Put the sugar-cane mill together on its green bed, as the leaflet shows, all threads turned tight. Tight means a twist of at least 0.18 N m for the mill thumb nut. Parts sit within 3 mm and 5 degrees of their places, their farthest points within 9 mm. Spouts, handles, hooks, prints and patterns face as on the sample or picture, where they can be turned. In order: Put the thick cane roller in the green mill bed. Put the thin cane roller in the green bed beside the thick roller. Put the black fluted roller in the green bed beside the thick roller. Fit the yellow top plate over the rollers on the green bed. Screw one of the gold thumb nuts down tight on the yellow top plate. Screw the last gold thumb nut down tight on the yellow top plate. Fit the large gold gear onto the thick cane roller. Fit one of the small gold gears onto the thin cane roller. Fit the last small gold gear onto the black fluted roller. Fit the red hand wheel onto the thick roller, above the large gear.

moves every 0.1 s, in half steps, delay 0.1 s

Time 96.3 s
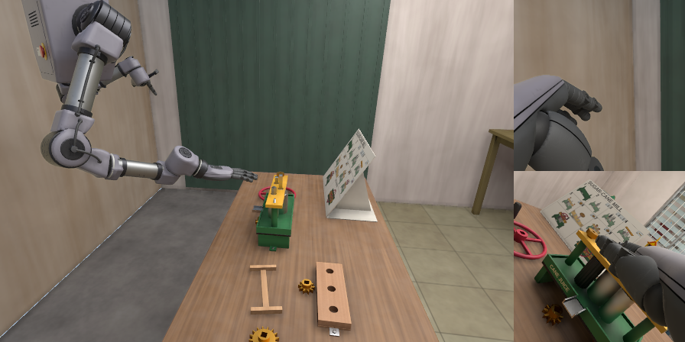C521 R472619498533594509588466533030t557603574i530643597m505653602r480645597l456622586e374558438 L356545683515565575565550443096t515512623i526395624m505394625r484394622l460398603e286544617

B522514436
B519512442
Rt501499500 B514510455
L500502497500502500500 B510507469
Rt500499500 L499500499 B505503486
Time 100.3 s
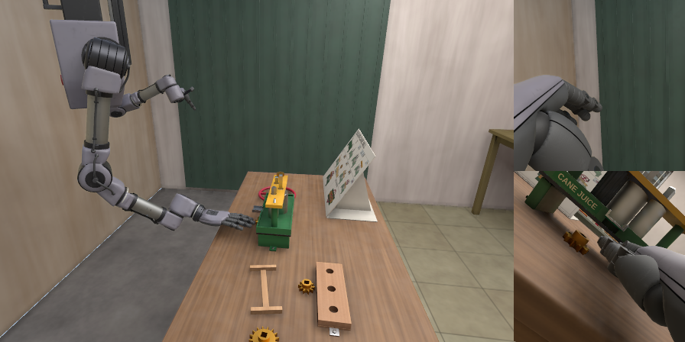C521 R473665501546588488587452489029t555604574i530643597m505653602r480645597l456622586e370590475 L404566690534565568548550428096t515512623i526395624m505394625r484394622l460398603e319565644

R546524493500500497500
R543518493500500497500
R538510494
R537504493
R537500493
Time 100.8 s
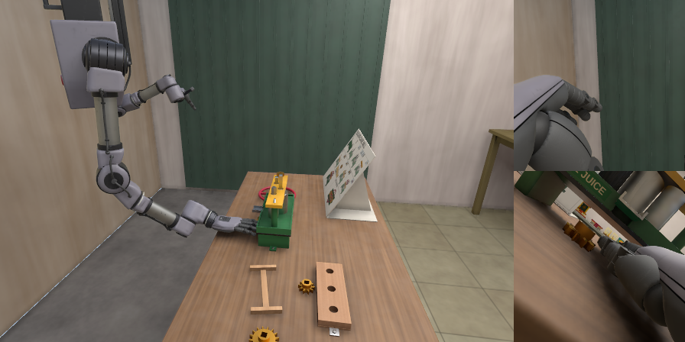C521 R485670499548587489586451489029t555604574i530643597m505653602r480645597l456622586e383592475 L404566690534565568548550428096t515512623i526395624m505394625r484394622l460398603e319565644

R538500494
R537500496
R534500495
R528500495500500503500
R516502496503500509500
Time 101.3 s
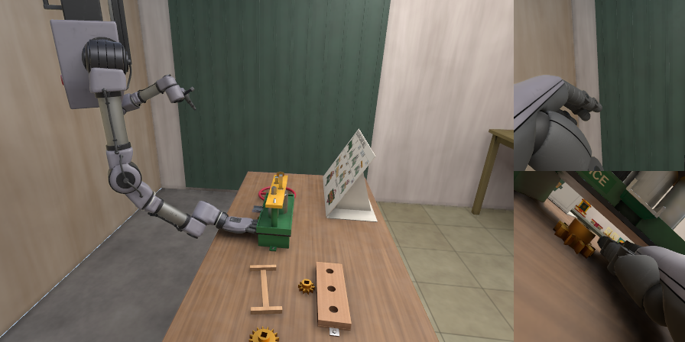C521 R495670498548587489586451489029t555604574i530643597m505653602r480645597l456622586e392592475 L404566690534565568548550428096t515512623i526395624m505394625r484394622l460398603e319565644

R503504500504498510500
R496504501504498507500r500501499
R497502500
Rr500499501
hold
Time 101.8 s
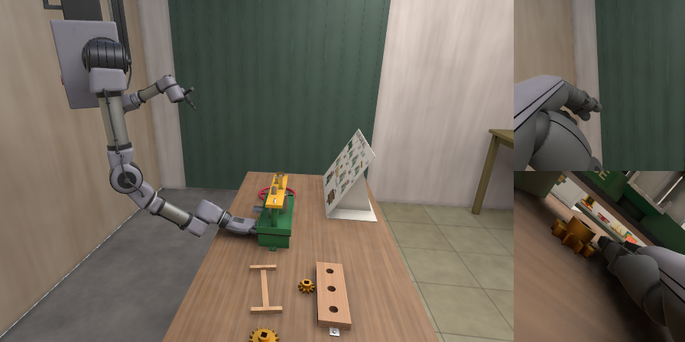C521 R495670498543590491589456489029t555604574i530643597m505653602r480647595l456622586e393592475 L404566690534565568548550428096t515512623i526395624m505394625r484394622l460398603e319565644

R497502500
R486500502r500498502
R472500505r500497503
R463500507501500501500r500496504
R460502507503498503500
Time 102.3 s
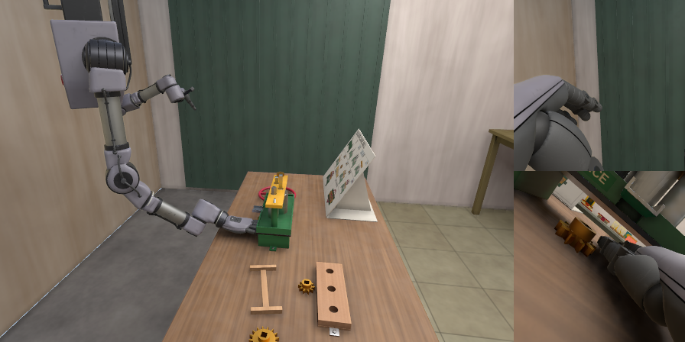C521 R493670498543590491589456489029t555604574i530643597m505653602r480647595l456622586e390592475 L404566690534565568548550428096t515512623i526395624m505394625r484394622l460398603e319565644

R462500506
R463500504503500500500r500498502
R463498504503500500500r500501500
R462498506r500502499
R462498506503500503500r500501499
